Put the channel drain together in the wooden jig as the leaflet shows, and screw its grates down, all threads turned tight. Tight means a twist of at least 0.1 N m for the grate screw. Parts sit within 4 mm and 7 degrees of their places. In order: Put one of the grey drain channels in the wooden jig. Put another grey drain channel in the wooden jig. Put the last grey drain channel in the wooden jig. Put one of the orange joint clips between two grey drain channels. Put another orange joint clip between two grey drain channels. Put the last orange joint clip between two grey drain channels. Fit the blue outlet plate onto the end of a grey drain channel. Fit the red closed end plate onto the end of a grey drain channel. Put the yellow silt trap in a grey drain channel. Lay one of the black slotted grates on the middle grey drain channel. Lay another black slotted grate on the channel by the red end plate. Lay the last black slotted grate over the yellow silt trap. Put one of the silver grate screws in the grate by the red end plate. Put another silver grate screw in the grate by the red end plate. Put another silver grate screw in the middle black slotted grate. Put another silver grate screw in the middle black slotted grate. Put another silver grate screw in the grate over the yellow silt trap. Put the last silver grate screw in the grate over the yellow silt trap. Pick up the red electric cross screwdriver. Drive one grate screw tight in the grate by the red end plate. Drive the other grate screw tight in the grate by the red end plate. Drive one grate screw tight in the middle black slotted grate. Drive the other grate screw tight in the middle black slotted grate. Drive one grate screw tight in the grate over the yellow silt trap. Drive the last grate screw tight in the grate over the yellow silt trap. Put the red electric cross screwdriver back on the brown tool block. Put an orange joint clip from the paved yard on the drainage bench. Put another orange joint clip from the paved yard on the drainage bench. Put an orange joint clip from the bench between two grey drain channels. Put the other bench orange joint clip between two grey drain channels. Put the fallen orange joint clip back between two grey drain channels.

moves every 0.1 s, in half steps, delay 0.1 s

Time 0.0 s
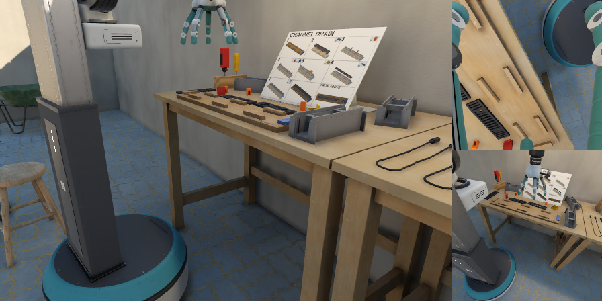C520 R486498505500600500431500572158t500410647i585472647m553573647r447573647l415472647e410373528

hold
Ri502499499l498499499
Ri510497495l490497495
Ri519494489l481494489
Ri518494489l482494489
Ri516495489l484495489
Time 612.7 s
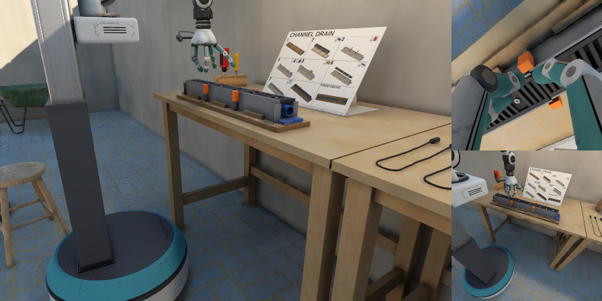C520 R476525564500600500584500554136t500484647i523492647m556577644r432595630l477493647e426374550

Rm498497501
Rm498497501
Rm498497501
R500500498498502500500m498497501
R504500501495510505500m498497501
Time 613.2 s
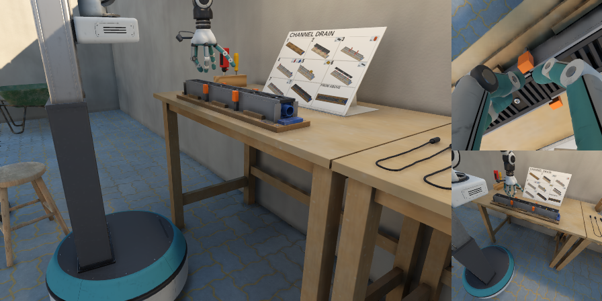C520 R476525564500600500584500554132t500484647i523492647m552572646r432595630l477493647e427374550

R510498506494520510500m498497500
R517498510489528513500
R522500513484536517500m498497500
R524502514482540517500m497496501
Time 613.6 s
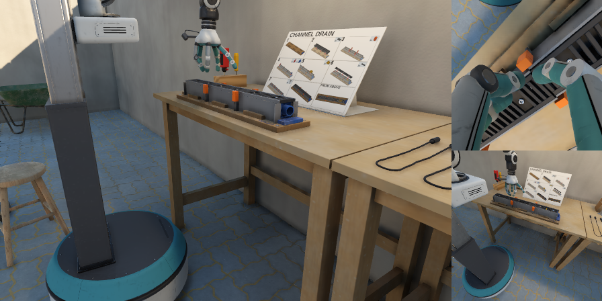C520 R480525566489599492593513535129t500484647i523492647m550569646r432595630l477493647e433378554

R524502514480542518500
R524500512479540516500m497496500
R521500511478536512500
R515500509482528509500m498497500
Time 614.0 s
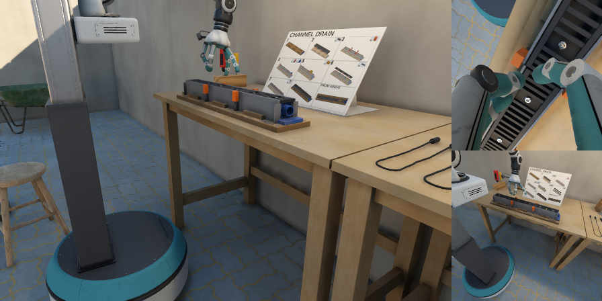C520 R485525569474595482596527502125t500484647i523492647m546564647r432595630l477493647e442386559

R507500504487518507500m498497500
R504498501495508503500
hold
hold
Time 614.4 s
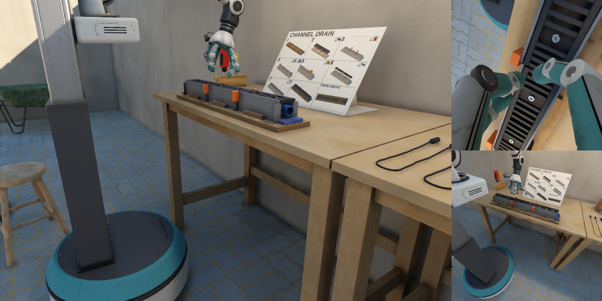C520 R486525570469593479595530492123t500484647i523492647m544561647r432595630l477493647e445388560

hold
R497520497
R495538495
R495542495
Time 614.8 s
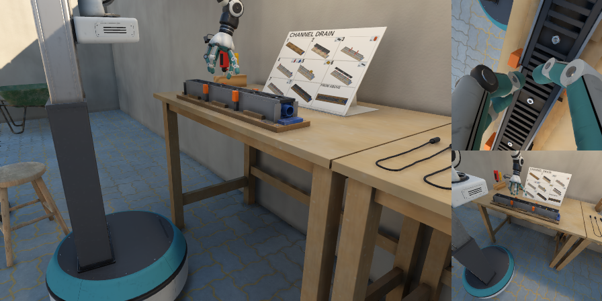C520 R486530569469593479595530493123t500484647i523492647m544561647r432595630l477493647e447391561

R497534497
R495518495
R492504494
R492498494
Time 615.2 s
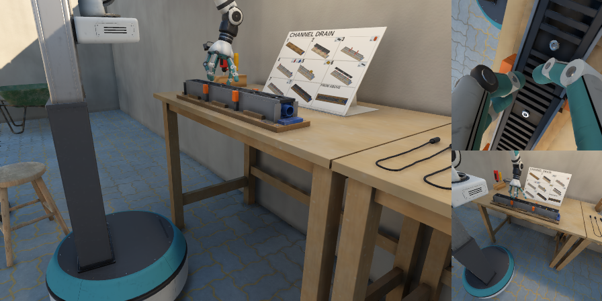C520 R485534569469593479595530493123t500484647i523492647m544561647r432595630l477493647e449393562

R492498494
hold
R495500495
hold
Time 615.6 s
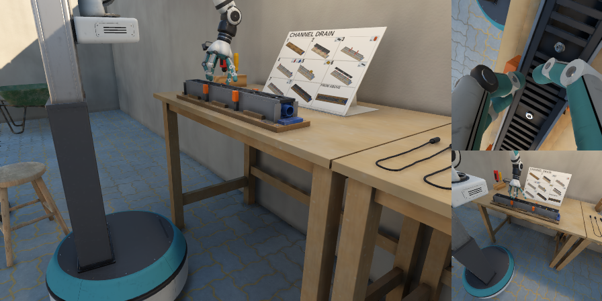C520 R484534568469593479595530493123t500484647i523492647m544561647r432595630l477493647e449392561

R497498497
hold
hold
R509494502
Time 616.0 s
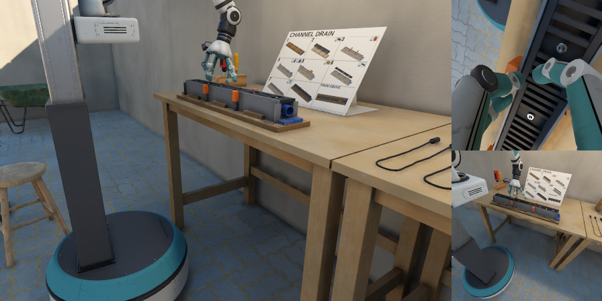C520 R484534568469593479595530493123t500484647i523492647m545562647r432595630l477493647e448392561

R520486505m499499500
R521472495
R519462479
R528468456
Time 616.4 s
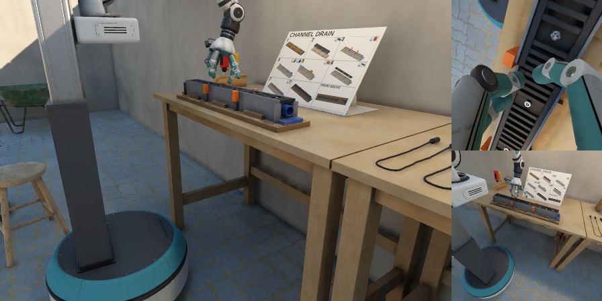C520 R488529567469593479595530493122t500484647i523492647m544561647r432595630l477493647e447391560

R541480436m500501500
R554492420
R560498410
R561498406
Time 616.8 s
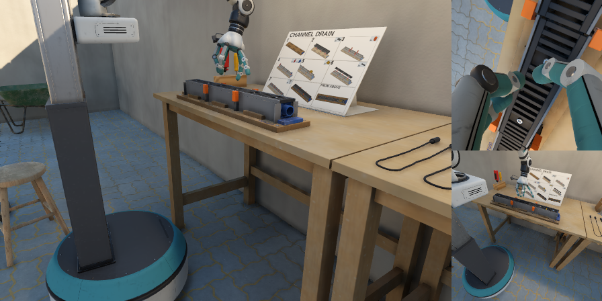C520 R499527550469593480595530493123t500484647i523492647m544561647r432595630l477493647e452393551

R559498407
R557498409
R554502414
R544512431
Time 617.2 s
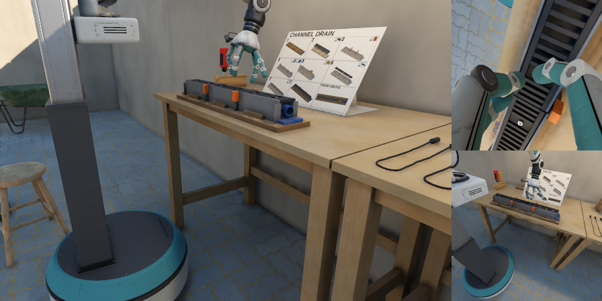C520 R512527530469593480595531493123t500484647i523492647m544561647r432595630l477493647e458399541

R528524449
R513530472
R503530489
R497518495
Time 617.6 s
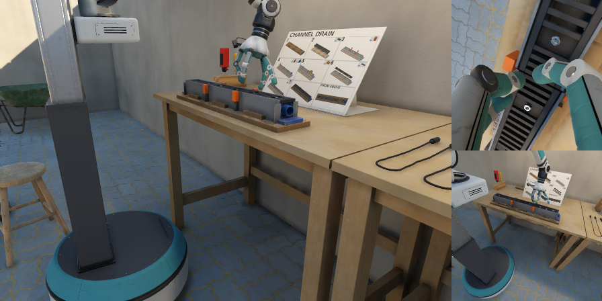C520 R516533523469593480595531493123t500484647i523492647m544561647r432595630l477493647e462405538

R493504496
R491498496
R491498498
R493498498
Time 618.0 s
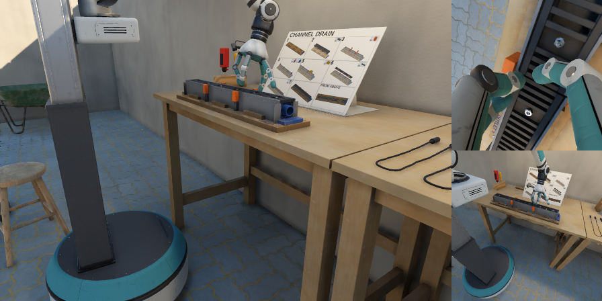C520 R515534522469593479595530493123t500484647i523492647m544561647r432595630l477493647e462404537

R495498497
R495498497
hold
hold
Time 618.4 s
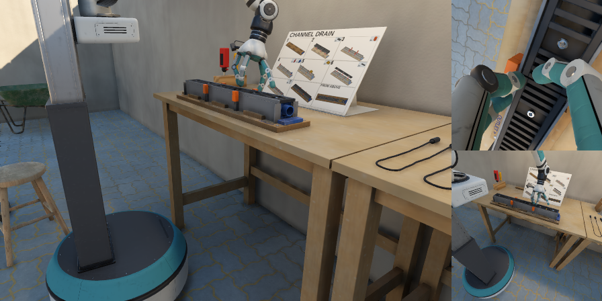C520 R515534521469593479595530493123t500484647i523492647m544562647r432595630l477493647e462404537

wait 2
R496498499
hold
R496500499m501499500
R495500497m501498500
Rm501497500
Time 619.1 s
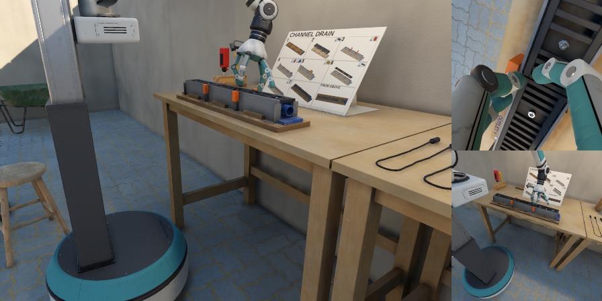C520 R514534521469593479595530493123t500484647i523492647m544562647r432595630l477493647e461404537

Rm499496501
Rm498496501
Rm496495502
hold
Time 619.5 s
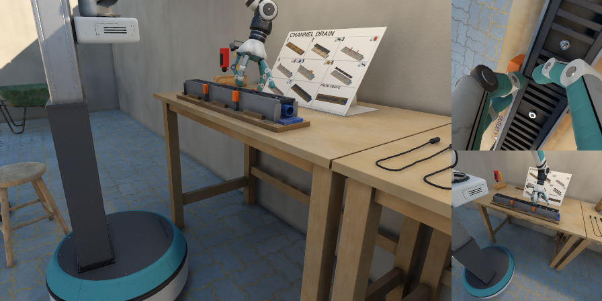C520 R514534521469593479595530493124t500484647i523492647m546561646r432595630l477493647e461404537

Rm495495501
R500496502t500484501i513496500m474465499r526464520l487496500
R506486507t500480500i516495500m472463496r539446518l484495500
R508472508t500477500i517495500m474465494r537448512l483494500
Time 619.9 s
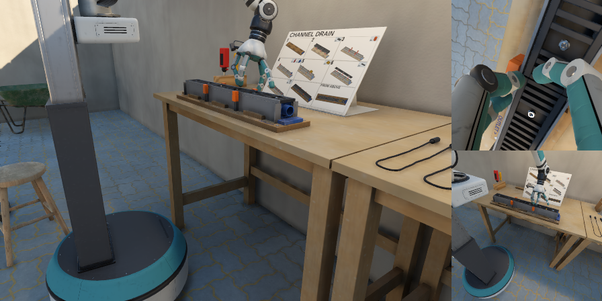C520 R515534522470593480595530493109t500476647i528491647m539553649r443579642l472491647e461403537

R499452502t500481499i514496500m479472492r520472500l486495500
R487442505500502500500t500484500i513496500m487482493r505493498l487496500
R482446525501506496500t500486500i512496500m507509502r498503500l488496500
R472460551504508491500t500488500i512496500m516521505r495507500l488496500
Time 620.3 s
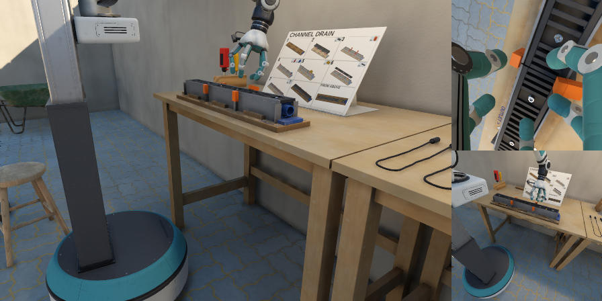C520 R515523524470593480596528492069t500451647i546485647m517524641r470541647l454485647e456396538

R457472575505510486500t500489500i511496500m517523505r494509500l489496500
R445480592506514482500t500489499i511496499m513519501r493509499l489496499
R441484600510516481500t500489500i511496500m510514500r493510500l489496500
R441484600512516481500t500489500i512496500m508512500r493510500l489496500
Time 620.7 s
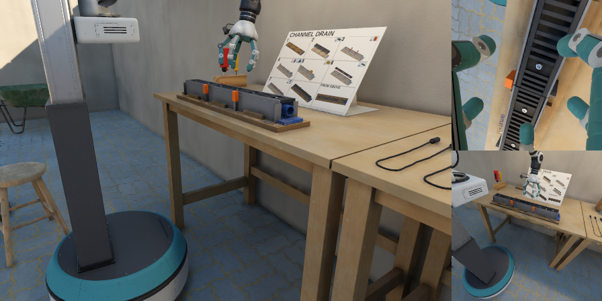C520 R506518542480597486597518484108t500437646i559481647m536549647r463550647l441481647e444385545

R441484600510516481500t500489500i512497500m508510500r493510500l489497500
R440486598510516483500t500489500i510497500m506508500r494508500l490497500
R445486591513514484500
R452488578511512487500
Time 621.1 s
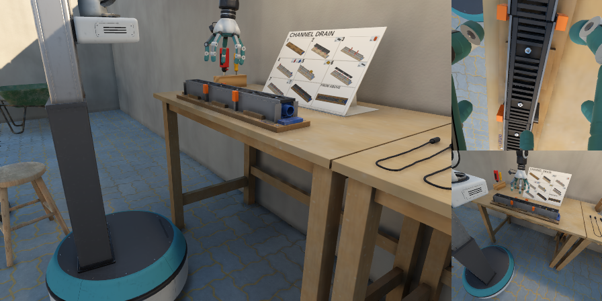C520 R494515564493600494596505473136t500423647i572477647m544561647r455561647l428477647e430376551

R465490556508510490500t500500499
R478494536507506494500t500501500
R491496515l500500499
R498498500502502500500
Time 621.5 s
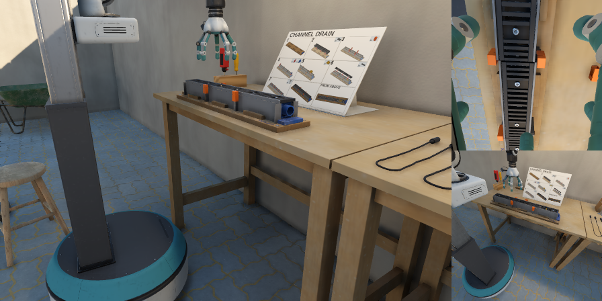C520 R487514576500600500595500467139t500422646i574476647m545562647r454563647l426476647e425374553

hold
hold
Rt500511501i491503501m495492501r506492501l511504501
Rt500521503i487504502m492489502r508489502l513504502
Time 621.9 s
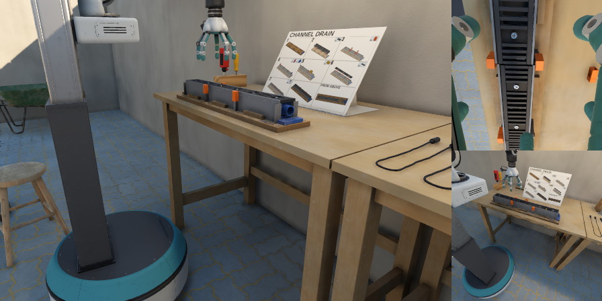C520 R487514576500600500594500467135t500424647i573476647m544561647r455561647l428477647e425374553

Rt500514504i487504502m492489502r508489502l513504502
Rt500516502i487504501m492489501r508489501l512504501
Rt500526495i487504500m492489500r508489500l512504500
Rt500527495i487504500m492489500r508489500l511504500
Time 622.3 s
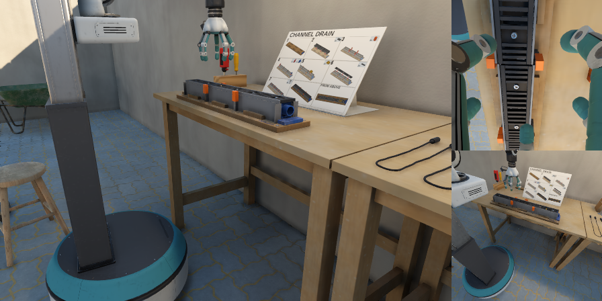C520 R487514576500600500594500467095t500450650i556482649m534547649r466547649l444482648e425374553

Rt500526492i489504500m492489499r508489499l510503500
Rt500519494i490503500m493490499r507490499l509503501
Rt500517495i490503500m493491499r507491499l509503501
Rt500514495i490503499m494492499r506492499l509503500
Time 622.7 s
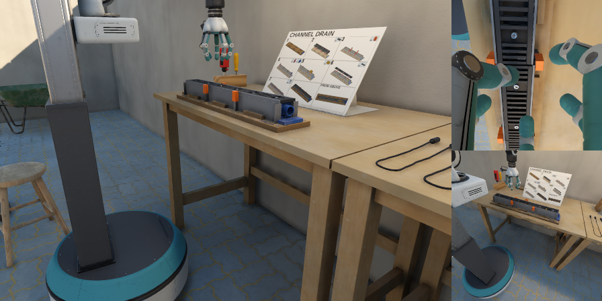C520 R487514576500600500594500467056t500479641i543486649m526535648r474535648l456486649e425374553

Rt500514495i490503499m494492499r506492499l510503499
Rt500514494i491503499m494492499r505492499l510503499
Rt500513494i491503499r504494499l509503499 B501499500
Rt500513493i491503499l509503499 B506493500
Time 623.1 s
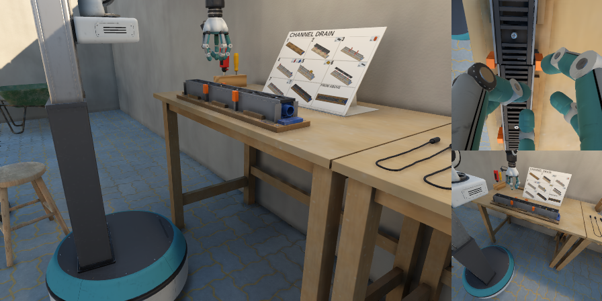C520 R488514576500600500594500467029t500497634i532489648m519526647r481526647l467489648e425374553

Rt500513492i493503499l508503499 B515482500
Rt500512491 B524470500
Rt500513485i498501499l503501499 B531463500
R505502497t500513484 B532461499
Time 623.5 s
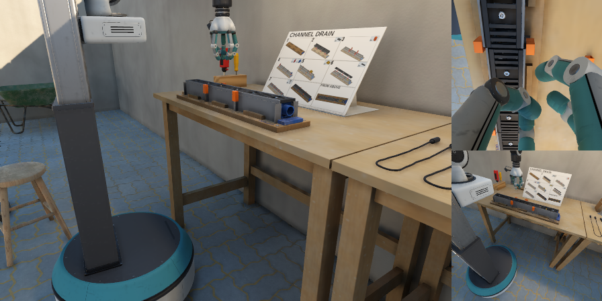C520 R498513571500600500594500467032t500511625i526492647m518525647r482525647l474492647e433374549

Rt500513485 B529465499
Rt500510486 B521474500
Rt500506489 B511487500
hold
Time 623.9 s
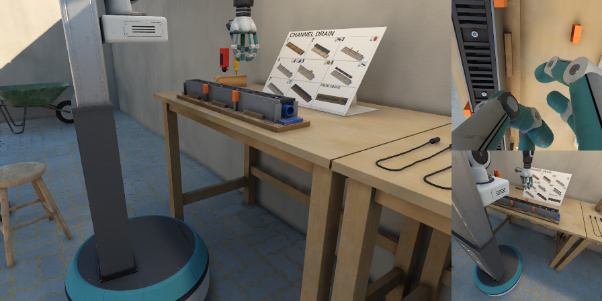C520 R516514563499600500594501467042t500526604i525492646m518525647r482525647l475492647e452374541

Rt500501495
hold
hold
hold
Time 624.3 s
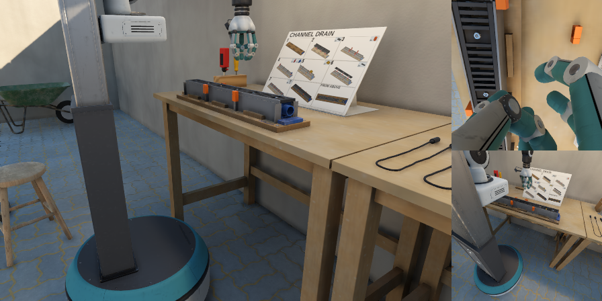C520 R514514564500600500594500467043t500528599i525492646m518525647r482525647l475492647e452374541

hold
Rt500500501
hold
hold
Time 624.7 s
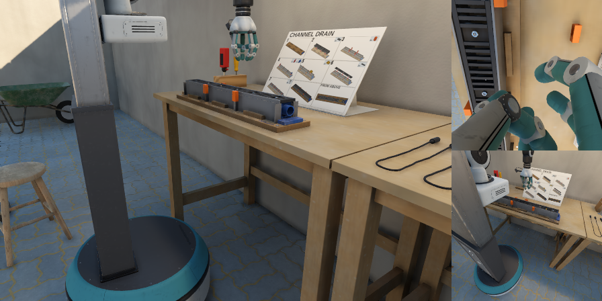C520 R515514564500600500594500467043t500528600i525492646m518525647r482525647l475492647e452374541

Rm499498500
Rm497495501r503496501
Rm493490495r507491495
Rm493490495r507490495
Rm493490494r507490494
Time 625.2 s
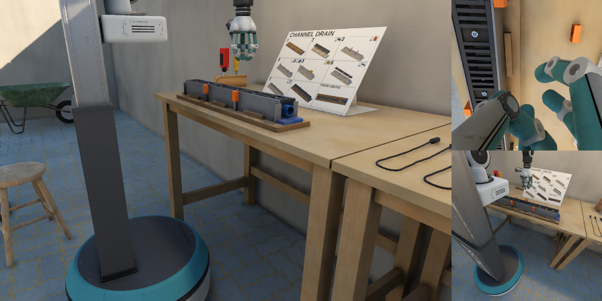C520 R515514564500600500594500467030t500528600i525492646m512516644r487518644l475492647e452374541

Rm493491494r507491494
Rm493491493r507491493
Rm493491493r506491493
Rm494492493r506492493
